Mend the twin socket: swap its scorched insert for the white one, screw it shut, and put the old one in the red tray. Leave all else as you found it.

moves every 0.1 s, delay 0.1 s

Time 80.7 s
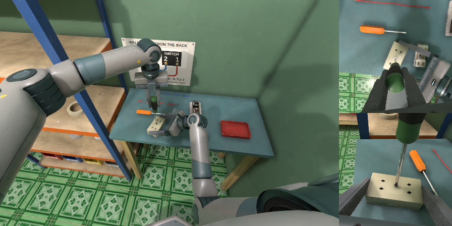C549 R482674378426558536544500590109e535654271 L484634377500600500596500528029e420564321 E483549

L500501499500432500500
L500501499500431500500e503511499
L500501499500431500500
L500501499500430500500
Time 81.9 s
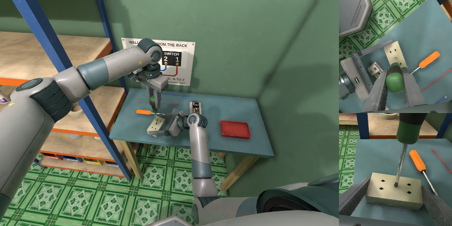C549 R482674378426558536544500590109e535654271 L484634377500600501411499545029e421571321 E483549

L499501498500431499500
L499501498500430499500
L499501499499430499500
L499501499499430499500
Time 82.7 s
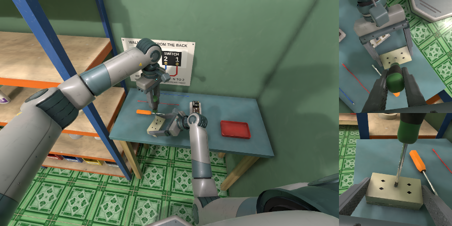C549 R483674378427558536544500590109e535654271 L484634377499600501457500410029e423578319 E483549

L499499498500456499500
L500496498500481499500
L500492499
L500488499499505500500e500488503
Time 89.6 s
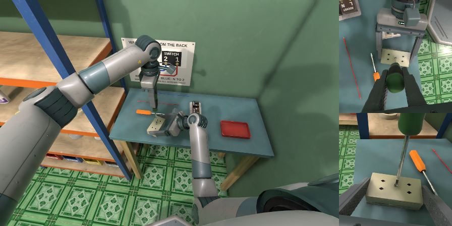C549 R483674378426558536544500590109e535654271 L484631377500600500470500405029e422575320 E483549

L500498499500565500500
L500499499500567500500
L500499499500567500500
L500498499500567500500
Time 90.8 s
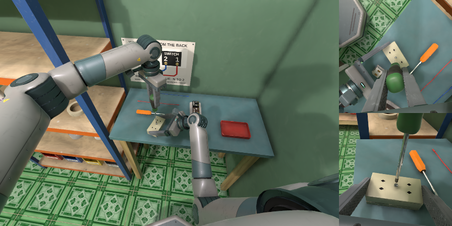C549 R483674378427558536544500590109e535654271 L484631377500600501451499587029e420566321 E483549

L500499499500568500500
L500499499500568500500
L499498499500568500500
L499499498500568500500
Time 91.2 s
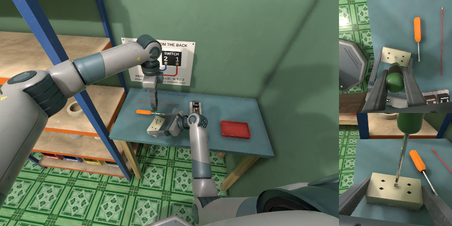C549 R483674378427558536544500590109e535654271 L484631377500600500537500593029e420564321 E483549

L499498498500568500500
L499499499500568500500
L499499499500568500500
L500499499500567500500
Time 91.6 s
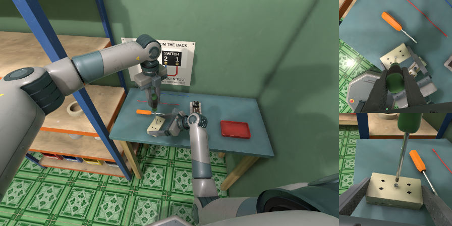C549 R483674378427558536544500590109e535654271 L484631377500600500587500549029e419562321 E483549

L500498499500564500500
L500498499500546501500
hold
L500499499500509500500
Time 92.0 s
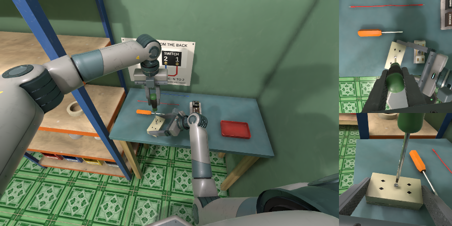C549 R483674378427558536544500590109e535654271 L484631377500600500600500493029e420561322 E483549

hold
hold
hold
L500502498501500500500
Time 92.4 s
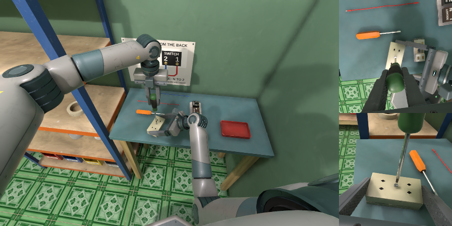C549 R483674378427558536544500590109e535654271 L484631377500600500600500491029e419561321 E483549

L500506498
L500508498
L500508498500497500500
L500505499500478500500
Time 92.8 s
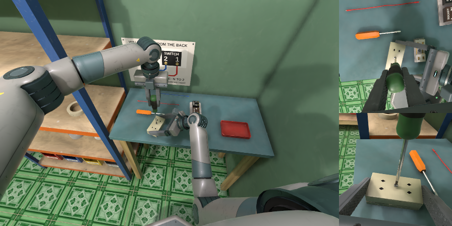C549 R483674378427558536544500590109e535654271 L484633377500600500600500491029e419562321 E483549

L500502499500457500500
L500501499500440500500e502509499
L500501499500434500500
L500501499500432500500
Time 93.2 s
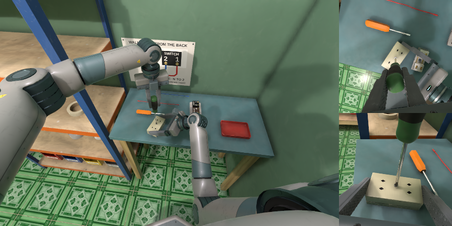C549 R482674378426558536544500590109e535654271 L484633377500600500583500555029e420564321 E483549

L500501499500431500500
L500501499500431500500
L500501499500431500500
L499501499500431500500
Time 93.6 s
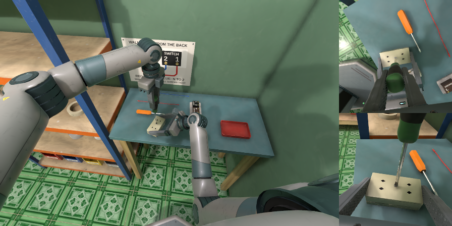C549 R482674378426558536544500590109e535654271 L484633377500600500529500596029e420566321 E483549

L499501499500431500500
L499501499500431500500e502512498
L499501498500431500500
L499501498500431500500
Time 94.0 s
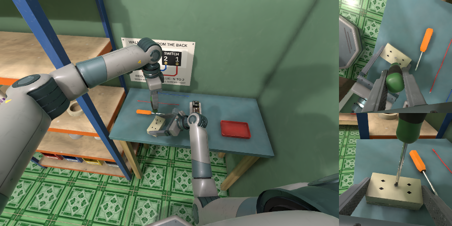C549 R482674378426558536544500590109e535654271 L484633377500600501451499587029e420569321 E483549

L499501498500431499500
L499501498500431499500
L499501499500431499500
L499501499499431499500
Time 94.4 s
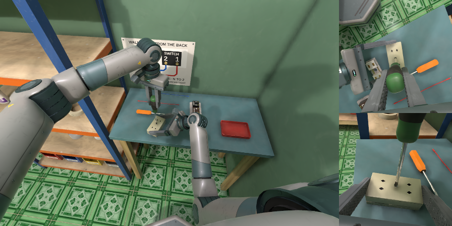C549 R483674378427558536544500590109e535654271 L484633377500600501404500526029e421571320 E483549

L499501499499431500500
L499501498499431500500
L499501498500431500500e505513498
L499501498500431499500
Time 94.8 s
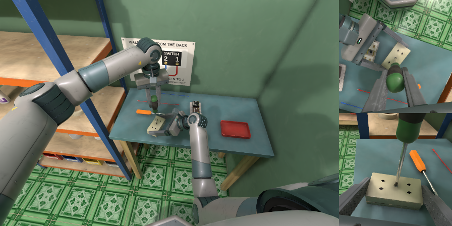C549 R482674378427558536544500590109e535654271 L484633377500600501414500449029e422574320 E483549

L499501498500431499500
L499501498500431499500
L500501498500436499500
L500498498499457500500
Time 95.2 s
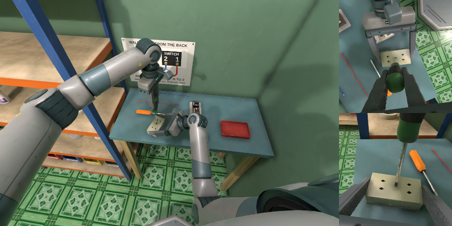C549 R483674378427558536544500590109e535654271 L484634377500600501483501401029e422578319 E483549

L500496498499482500500
L500492498
L500488498
L500483498
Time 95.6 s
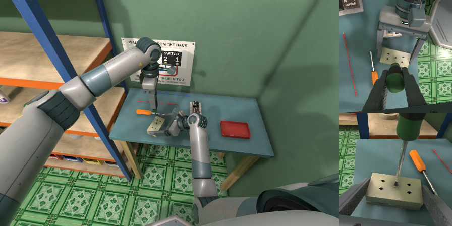C549 R483674378427558536544500590109e535654271 L484632377500600500491500400029e423578319 E483549

L500481499e498481504
L500485499
hold
hold
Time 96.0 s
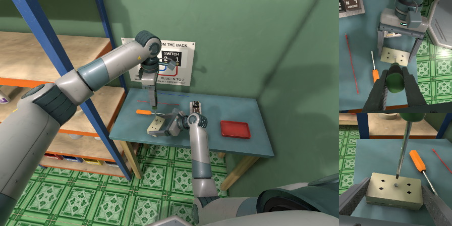C549 R482674378426558536544500590109e535654271 L484627377500600500491500400029e422574320 E483549

hold
R499492499 L500482499e499487502
R499483499 L501466501502500499500e495471504
R496472500500499500500 L505452509506501497500e494462505
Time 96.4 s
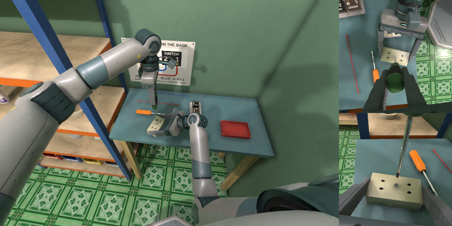C549 R482672378426558535544500590109e535654271 L484623377500600500491500400029e422570320 E483549

R491468500500497500500 L510451517511501494500e493469503
R475475501500493500500 L515459526515501491500
R459486503500489500500e499492530 L518470532518500489500
R447498504500486500500e503491534 L519479536520500488500e493507498
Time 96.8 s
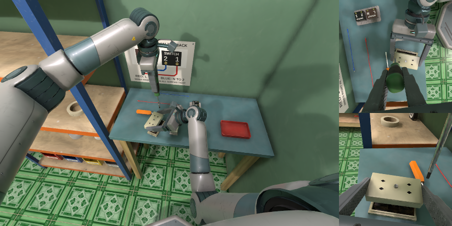C549 R473664379424558529536500593109e533653278 L489608387510598518491519402029e419562321 E483549

R446505505501486500500e501489535 L520482537521500488500e494514497
R451507504501488500500 L520482536521501488500e495516497
R460506502501490500500 L520480536521500488500
R474503500500494500500 L520480535521500488500
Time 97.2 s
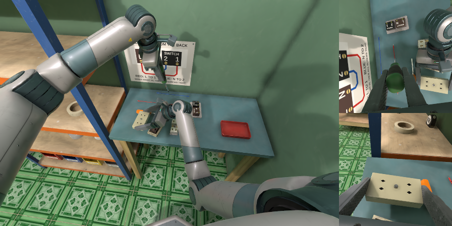C549 R459666380421558519524500597109e532649287 L495603397522590537494539408029e417566320 E483549

R487501499 L519480535521500488500
R496500499500499500500 L518482532520501489500
L515484527517501490500
L510489518512500493500
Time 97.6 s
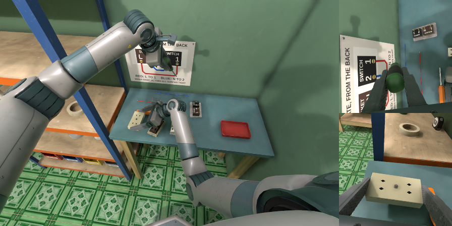C549 R456667380420558517521500598109e531648289 L502597410534575557500561421029e416570319 E483549

L505493509
L502497502
hold
hold
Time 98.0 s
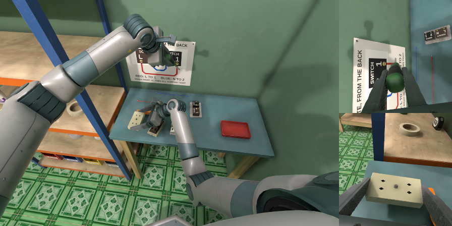C549 R456667380420558517521500598109e531648289 L503596411535572560502563423029e416572319 E483549

hold
hold
hold
R500500499
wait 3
R500509499
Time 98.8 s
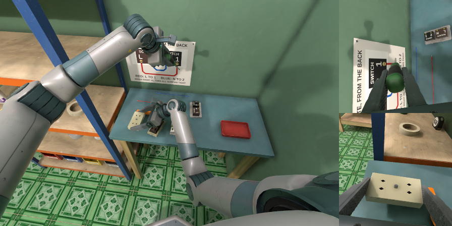C549 R456667380420558517521500598109e531648289 L503596411535572560502563423029e416572319 E483549

R500518499
R500524499
R500522500
R500516499
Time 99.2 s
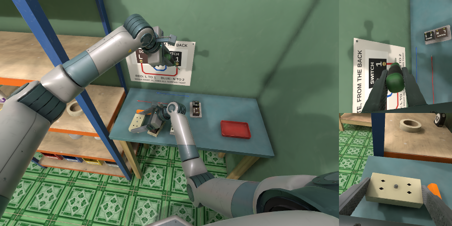C549 R456674380420558517521500598109e532649288 L503596411535572560502563423029e416572319 E483549

R500511499
R500506499
hold
hold
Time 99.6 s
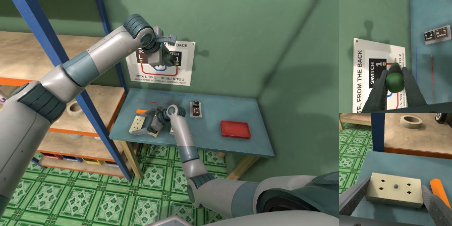C549 R456677381420558517521500598109e532649287 L503596411535572560502563423029e416572319 E483549

hold
R500500498500500500519
hold
hold
hold
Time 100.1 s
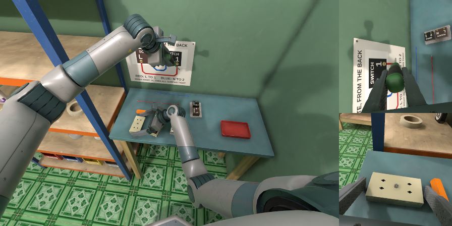C549 R456677380420558517521500598128e532649287 L503596411535572560502563423029e416572319 E483549

R503491498
R510476497
R521463496500502500500
R533455494499504498500
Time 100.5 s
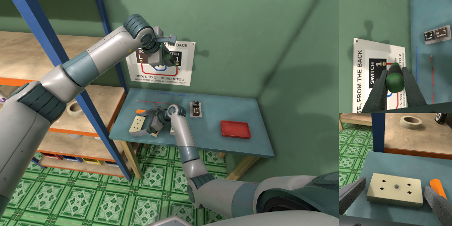C549 R458673380420558517521500598128e533649287 L503596411535572560502563423029e417572319 E483549

R545458492498508497500
R556466491498513495500
R561477491498515494500
R559485490498516493500
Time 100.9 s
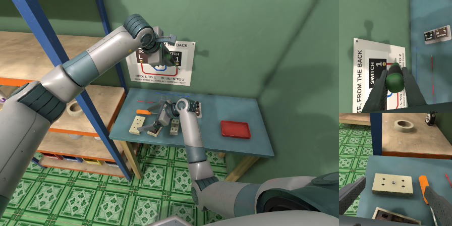C549 R473660378425561524531500595128e538652283 L503596411535572560502563423029e416572319 E483549

R546490492498512495500
R527495495499508497500
hold
R503499499500501499500
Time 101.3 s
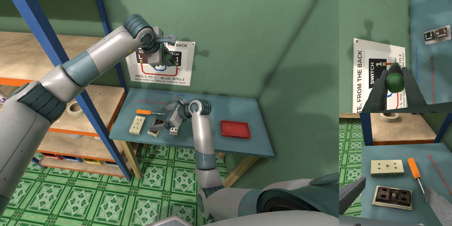C549 R487657376432565533544500590128e541654279 L503596412535572560502563423029e416572319 E483549

hold
hold
hold
hold
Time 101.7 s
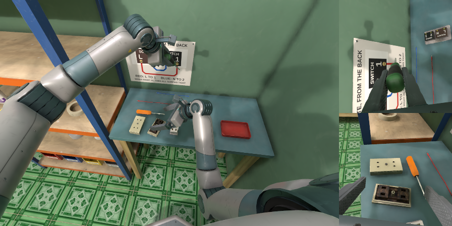C549 R487657376433566533544500590128e541654279 L503596412535572560502563423029e416572319 E483549

R495514501500500500482
R490529503
R487539505e500501493
R488537505
R491529504500500500500
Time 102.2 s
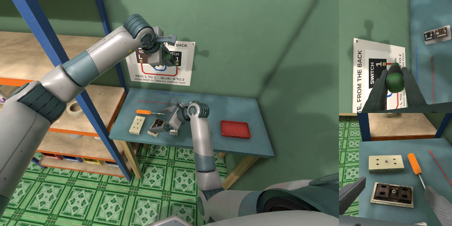C549 R484666377432566533544500590128e541654277 L503596412535572560502563423029e416572319 E483549

R494520501
R496511500
hold
hold
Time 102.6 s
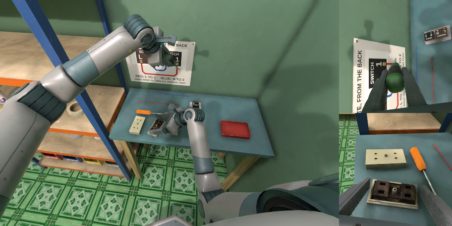C549 R482673378432566533544500590110e541654276 L503596412535572560502563423029e416572319 E483549

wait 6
R499498499
hold
hold
R500498499500500500460
R500499499500500500460
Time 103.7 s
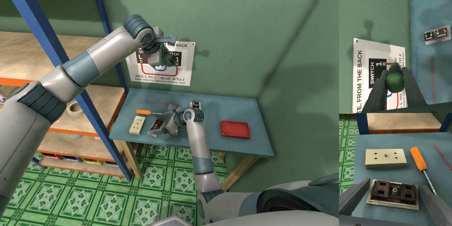C549 R482673378432566533544500590110e540654276 L503596412535572560502563423029e416572319 E483549

R500499499500500500460
R500499499500500500490
R500494499500500500490
R500485499500500500490
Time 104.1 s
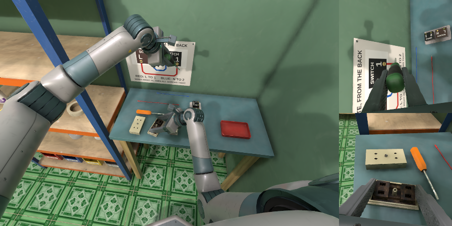C549 R482673378432566532544501590085e540654276 L503596412535572560502563423029e416572319 E483549

R503473499
R508463499500502500500
R522463499500505500500
R541471499500510500500
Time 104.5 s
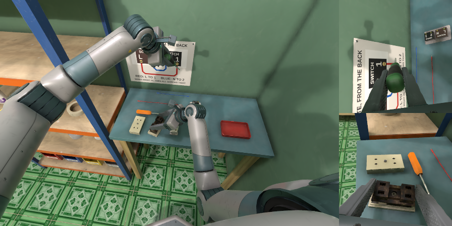C549 R485663378433566534546500589085e540654278 L503596412535572560502563423029e416572319 E483549

R558483498500514500500
R569493498501517500500
R572498498501518500500e524508478
R573500498500518500500e524507479
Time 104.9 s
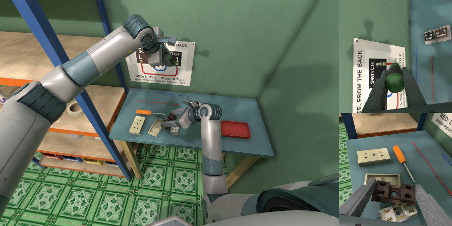C549 R505659378440566545561500580085e546656272 L503596412535572560502563423029e416572319 E483549

R572500498500518500500e523505481
R573500498500519499500e520504482
R573500497500519499500
R573501497500519499500
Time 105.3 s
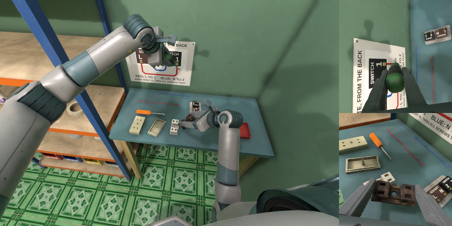C549 R530660377451566557576500565085e553657266 L503596412535572560502563423029e416572319 E483549

R573501497500518500500
R573501497500518500500
R574500497500518499500e518501490
R574500496500518499500e518500491
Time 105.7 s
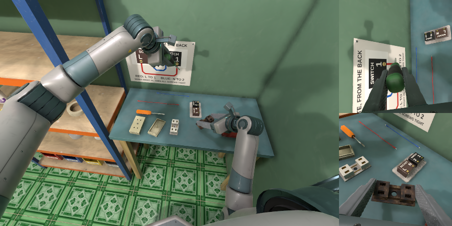C549 R558660377465566567589501546085e559658261 L502596412535572560502563423029e416572319 E483549

R573500496500519499500e517500493
R573500496500518500500
R567500496500517500500
R558500496500515499500
